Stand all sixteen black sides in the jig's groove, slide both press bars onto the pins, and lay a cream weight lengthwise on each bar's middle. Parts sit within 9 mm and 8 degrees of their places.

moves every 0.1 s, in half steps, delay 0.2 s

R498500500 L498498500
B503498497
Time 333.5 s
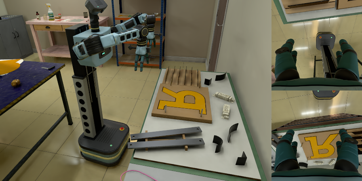C530 R513627552500600500536500593112t519434631i519566631m481566631r481434631e447580514 L532628640500600500464500407112t519566631i519434631m481434631r481566631e511585713

B512492488
R498500498 L498500498 B523484476
B533477465
L503502486 B541471457
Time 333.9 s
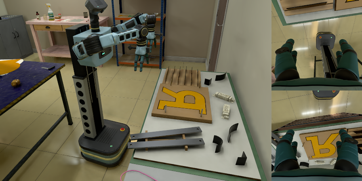C530 R513627546500600499539501592112t519434631i519566631m481566631r481434631e446580508 L535628633500600499461499408112t519566631i519434631m481434631r481566631e517585704

B546467451
B548465449
B546466450
B542469454
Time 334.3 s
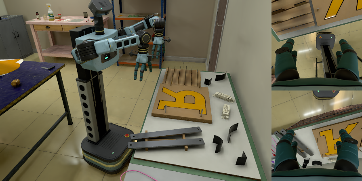C530 R513628511500600500552500585112t519434631i519566631m481566631r481434631e441580485 L547629594499600500448500414112t519566631i519434631m481434631r481566631e539585669

B536474461
B528481471
B517488483
hold
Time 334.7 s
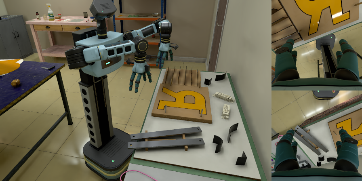C530 R508628483500600501562500579112t519434631i519566631m481566631r481434631e434580467 L552628562500600501438500421112t519566631i519434631m481434631r481566631e553585638

hold
hold
hold
hold
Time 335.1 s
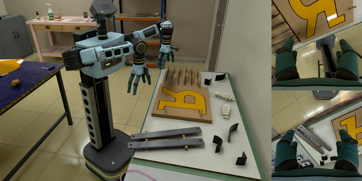C530 R507627483500600500562500578112t519434631i519566631m481566631r481434631e433580465 L552628561500600500438500422112t519566631i519434631m481434631r481566631e554585636

hold
hold
hold
hold
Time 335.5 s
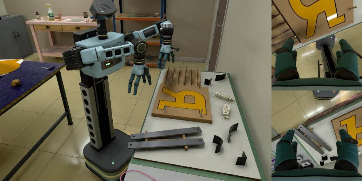C530 R508628482500600500563500578112t519434631i519566631m481566631r481434631e434580465 L553629559500600500438500422112t519566631i519434631m481434631r481566631e554585635

hold
hold
R490498500 L500502504500498500500t500498500i500502500m500502500r500497500
R480494499 L504502510500494500500t500488500i500512500m500512500r500488500
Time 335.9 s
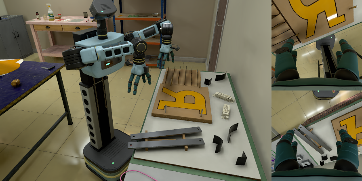C530 R508627482500600500563500578112t519434631i519566631m481566631r481434631e434580465 L552628560500600500438500422112t519566631i519434631m481434631r481566631e554585635

R462488498 L507506520500486500500t500488500i500512500m500512500r500488500
R444484497 L513510531500480500500t500489500i500511500m500511500r500489500
R422478495 L520516543500470500500t500489500i500511500m500511500r500489500
R404474494 L526520553500464500500t500489500i500511500m500511500r500489500
